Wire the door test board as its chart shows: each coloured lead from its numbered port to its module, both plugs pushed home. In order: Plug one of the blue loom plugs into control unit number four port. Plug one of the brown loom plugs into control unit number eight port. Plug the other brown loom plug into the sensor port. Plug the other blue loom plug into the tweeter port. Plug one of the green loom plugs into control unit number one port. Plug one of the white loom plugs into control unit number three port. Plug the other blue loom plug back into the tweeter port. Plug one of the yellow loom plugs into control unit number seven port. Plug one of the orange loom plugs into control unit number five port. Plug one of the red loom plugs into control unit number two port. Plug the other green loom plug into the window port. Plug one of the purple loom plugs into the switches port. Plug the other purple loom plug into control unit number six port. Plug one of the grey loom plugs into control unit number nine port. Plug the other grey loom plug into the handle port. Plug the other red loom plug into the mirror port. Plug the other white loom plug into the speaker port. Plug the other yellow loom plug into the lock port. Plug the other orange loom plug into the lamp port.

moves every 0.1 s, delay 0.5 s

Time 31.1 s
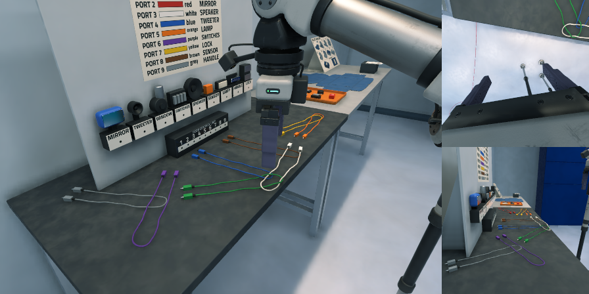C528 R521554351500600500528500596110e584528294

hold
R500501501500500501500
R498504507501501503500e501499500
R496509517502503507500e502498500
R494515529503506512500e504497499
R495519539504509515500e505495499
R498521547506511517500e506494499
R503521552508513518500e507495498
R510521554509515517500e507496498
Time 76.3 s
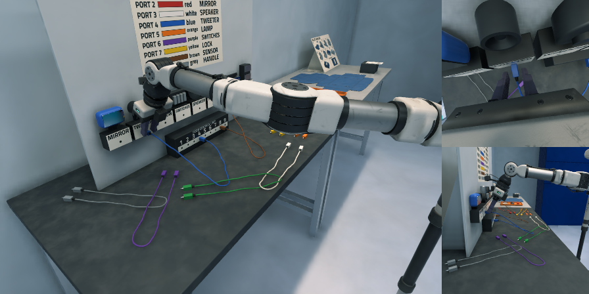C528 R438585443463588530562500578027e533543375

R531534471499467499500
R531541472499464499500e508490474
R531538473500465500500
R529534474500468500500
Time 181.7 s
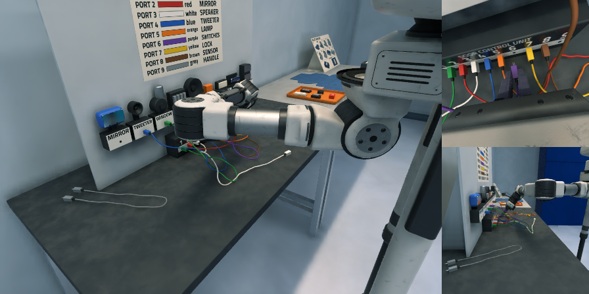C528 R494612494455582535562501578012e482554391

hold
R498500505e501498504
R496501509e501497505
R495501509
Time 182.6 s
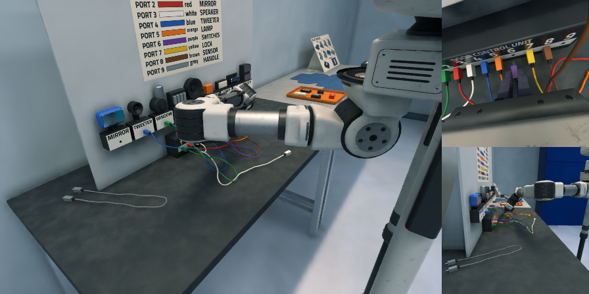C528 R493614496455582536562500578012e483555392

R492500506501500500500
R492500506
R493501505
hold
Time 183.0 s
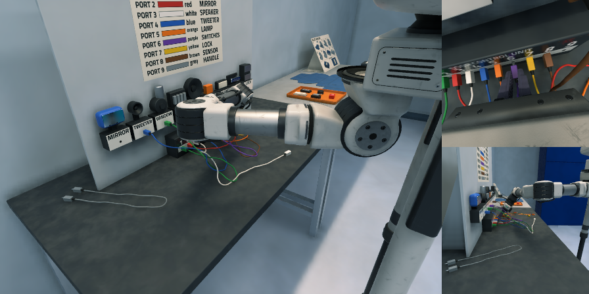C528 R491615499455582535563501578012e483556394

hold
R498500501
R501500499
hold
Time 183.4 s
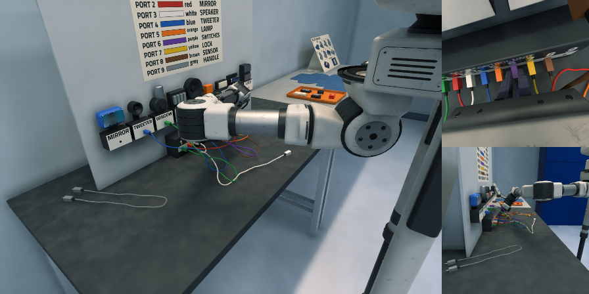C528 R489614500456583535563500578012e483556394

R501500499
hold
hold
R501500499500500500515
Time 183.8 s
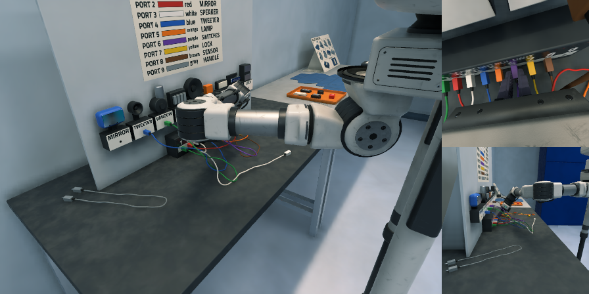C528 R489614500456582535563500578012e483556394

hold
hold
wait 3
R502494498e499492500
R506482494
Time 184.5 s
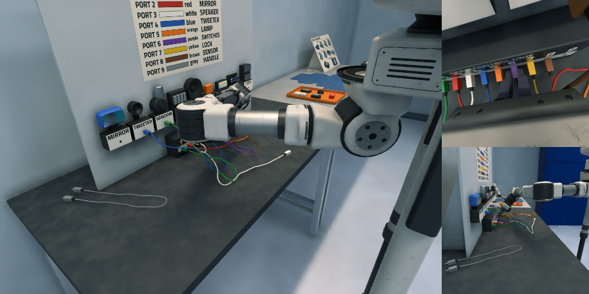C528 R489614500455582536562500578012e483557394

R513469488
R519459481
R521459471e498476484
R517463461500499499500e497477474
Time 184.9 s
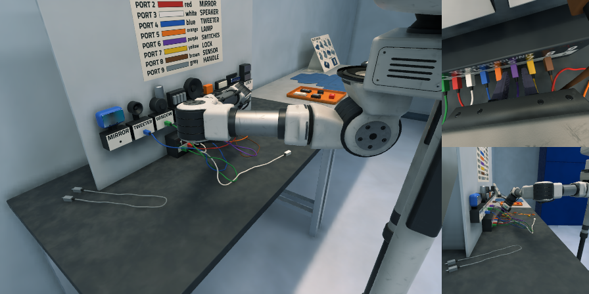C528 R489614500455582536562500578027e483557394

R510469453500498499500e496482463
R504474448500498498500e497488455
R495479447500498498500e499492448
R485485447500497498500e501498441
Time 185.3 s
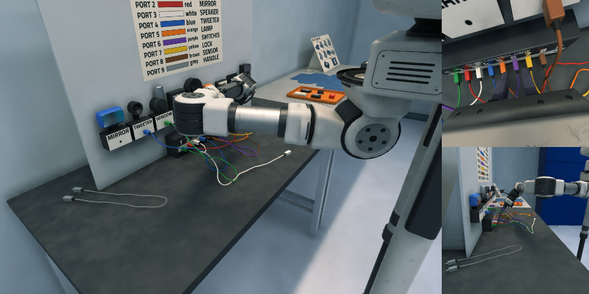C528 R494603495455582536563500578027e483550391

R475492448500497498500e505504436
R468498451500497498500e509508434
R464500452500497498500e514511436
R463500453500497498500e518513439
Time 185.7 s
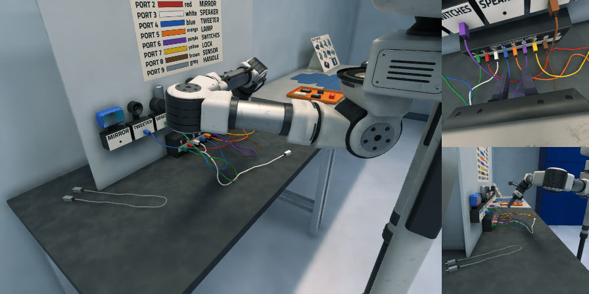C528 R500589477456582536561498579027e481543376

R463500454500497498500e521514442
R463501454500497498500e525511446
R462502455501497498500e527511452
R460503457501497498500e526513459
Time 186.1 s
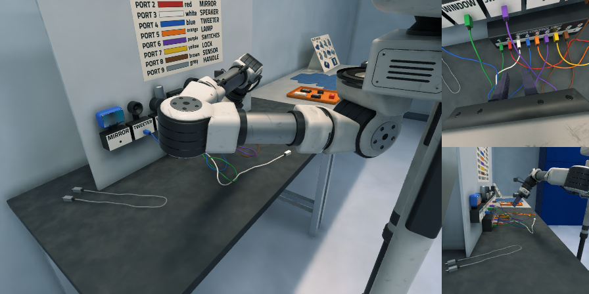C528 R491585456456583535558496581027e484543351

R457505461501497498500e522515469
R455508463501496498500e519514476
R454509465501496498500e516512481
R453509466501496497500e512509487
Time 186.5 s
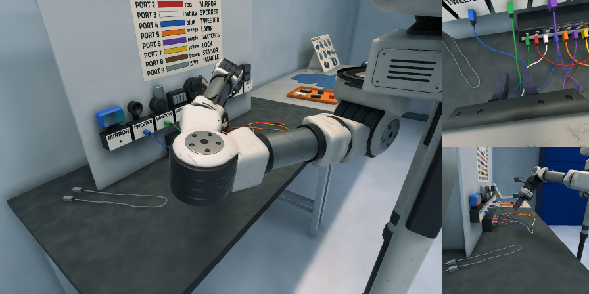C528 R476585436457584534554494584027e493549327

R453510467501496497500
R453510468501496498500
R453511468501496498500e503508497
R451509469501497498500
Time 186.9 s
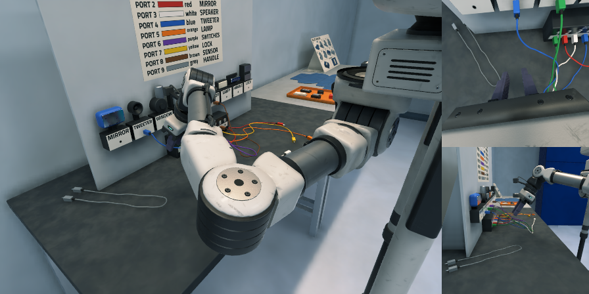C528 R461587421458585533551492585027e503555313

R449510474501497498500
R447511484501496499500
R446512497501496499500e478500526
R445512509501497499500e473498535
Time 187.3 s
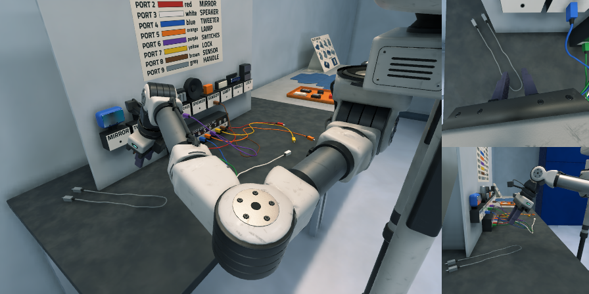C528 R440591405460586532545488588027e508559309

R446511516501498499500e470498543
R448512520501498499500e472499547
R453512521
R460512520500498500500
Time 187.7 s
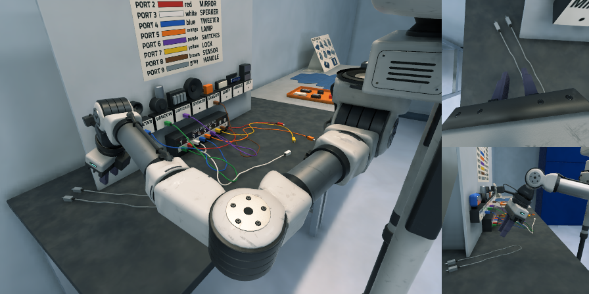C528 R419596394461587532541485590027e505562312

R469512519
R477510516
R485508513
R491505509
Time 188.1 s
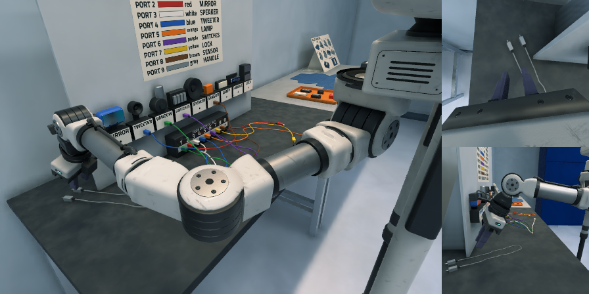C528 R396601398463587532537483591027e493561328

R495503506
hold
R499501501
hold
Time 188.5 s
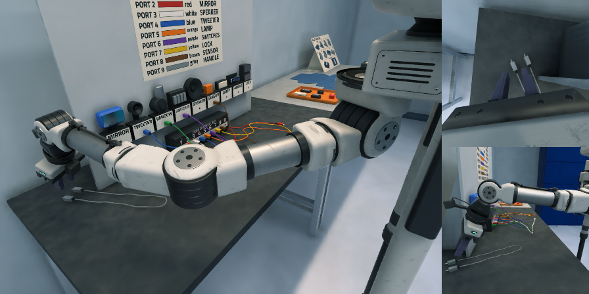C528 R384605404463587532536482592027e485562345

hold
hold
R500512499
R500524498
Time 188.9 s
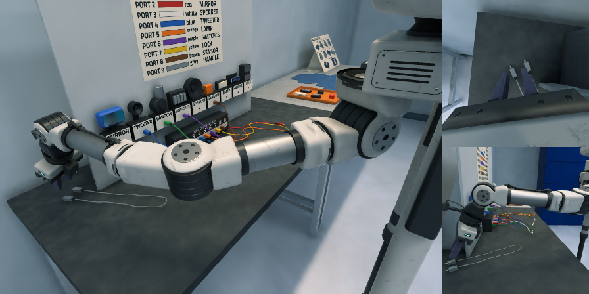C528 R380607407462587531536483592027e484562350

R500529498e502511499
R500523499
R500516500
R500512500
R500508500
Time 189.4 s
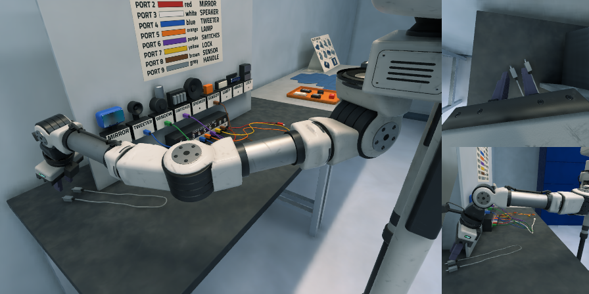C528 R380610407462587531536483592027e484563350

R500504500
hold
R500501500
hold
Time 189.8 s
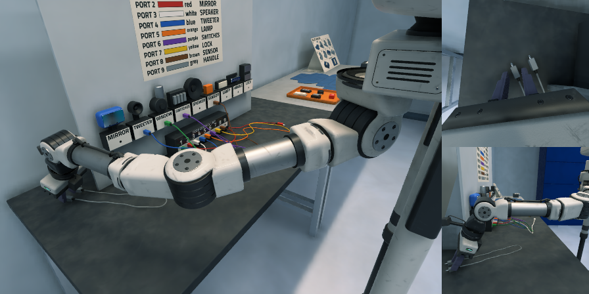C528 R380619407462587531536483592027e484567350

hold
hold
R500500500500500500473
hold
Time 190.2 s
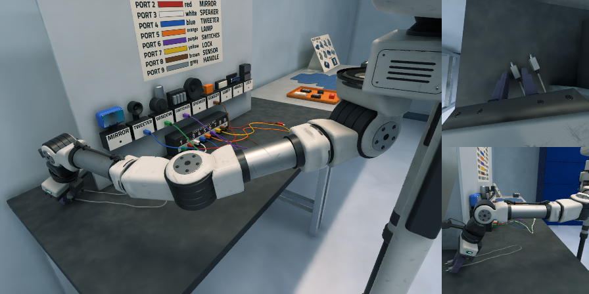C528 R380621406462587531536483592027e485569350

hold
hold
hold
R500500500
R500501501
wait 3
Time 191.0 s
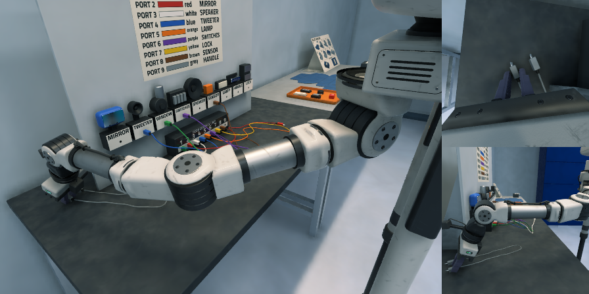C528 R380621406462587531536483592013e485569350

R500491501
R500481501
R500471500
R500470499
R500480499
R500492500
hold
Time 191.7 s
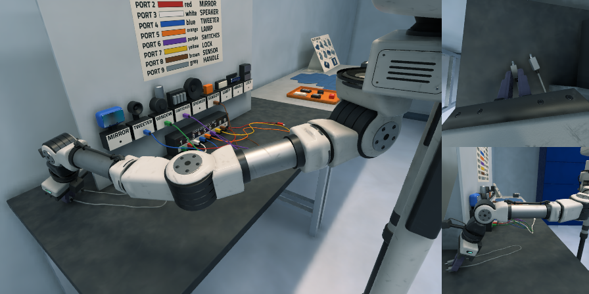C528 R380621406462587531536483592012e485568350

hold
R510496491500501500500e505497481
R522492482
R535487470499502501500
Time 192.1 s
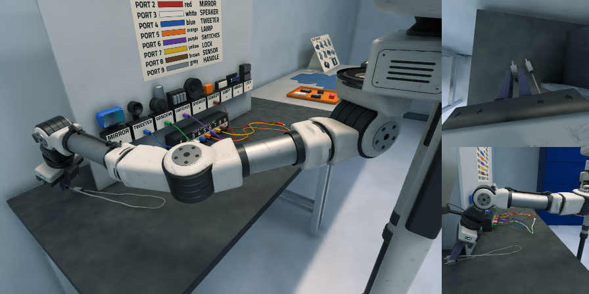C528 R380610406462587531536483592012e484563350

R544485467499503500500
R552484470498503500500e530500443
R558485479498504500500e531497449
R561486489497505501500e530494456
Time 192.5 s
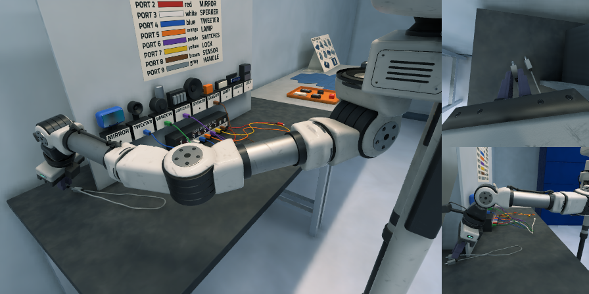C528 R382608405462587531536483592012e485563347

R563488497497506500500e528497464
R563489502497506500500e525496471
R563489505497506501500e524494474
R563490508497506501500e520493480
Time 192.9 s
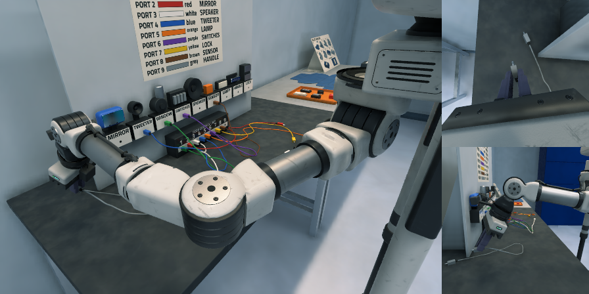C528 R398603394462587531539485591012e495564325

R562491513497506501500e515493486
R558492522497506501500e507492493
R556495530498505501500e498490502
R552496537498505501500
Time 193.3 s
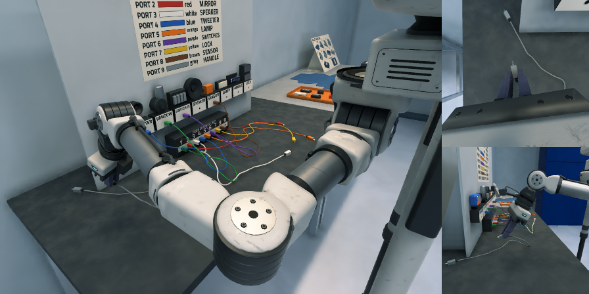C528 R427597393462588530546489588012e507562309

R550498540498504500500
R548498542498504500500e474490525
R548498542498504501500e472487531
R547498542498504501500e470486537
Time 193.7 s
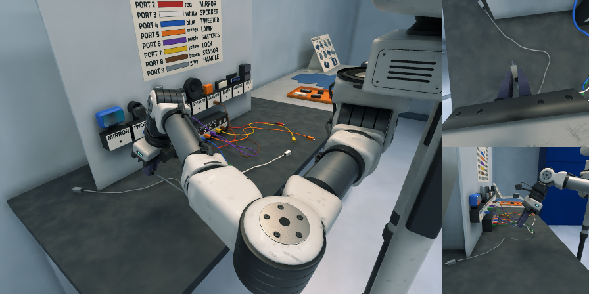C528 R451593400463588530553494584012e514559303

R547498542499504501500e470483543
R547499543499503501500
R547500543
R548502542500501500500
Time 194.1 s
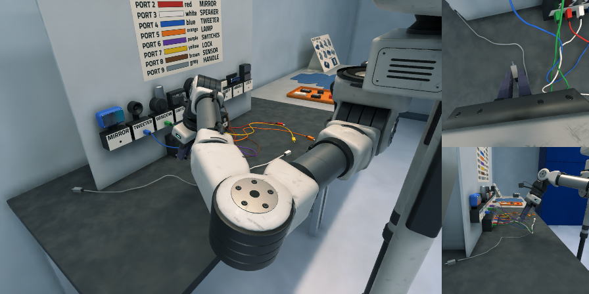C528 R469592415464588529558497582012e507555309

R547502542500501500500e478487570
R547502542e484486576
R547503542e490489578
R548505542e496492578
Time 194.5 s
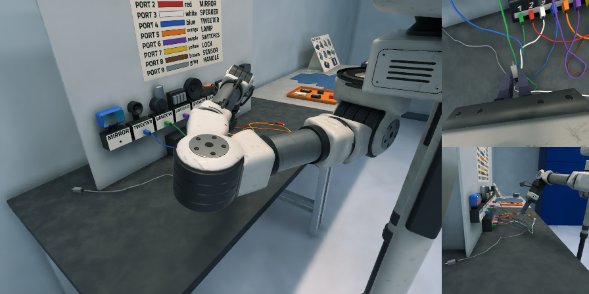C528 R488591432463588529562500579012e494548326

R548505541
R549506541
R549507540e517499575
R547509541e522500570
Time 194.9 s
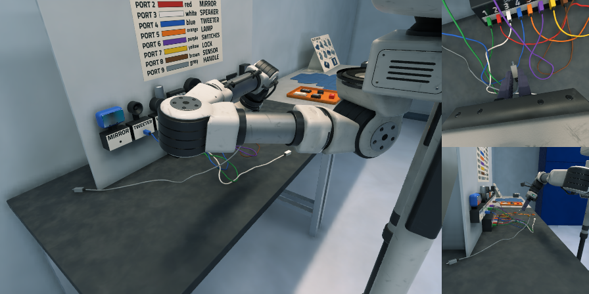C528 R510592452463588529562500578012e483543355

R542509543e525503563
R522509548e521505546
R497509551e514505527
R472508548e504506508
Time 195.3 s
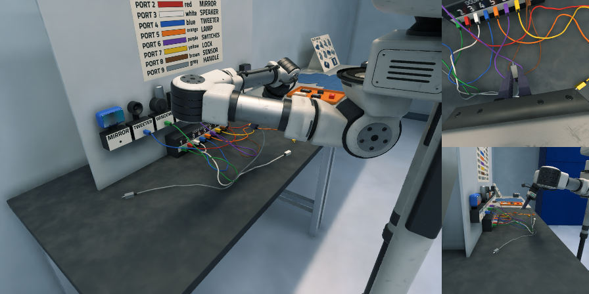C528 R527594468463588529562500578012e483541388

R457507542e497507497
R452506536e494507492
R454508531e496508495
R459511526e496509495
